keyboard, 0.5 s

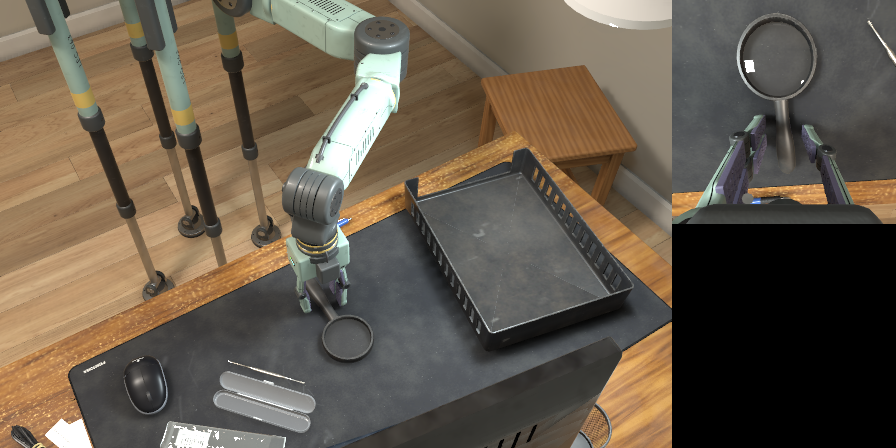R -52 944 650, 0 100 0, -91 0 -42, 46. Camera 972, -2 76 65, 100 3 0

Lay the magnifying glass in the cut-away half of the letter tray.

> f3 s1 x40
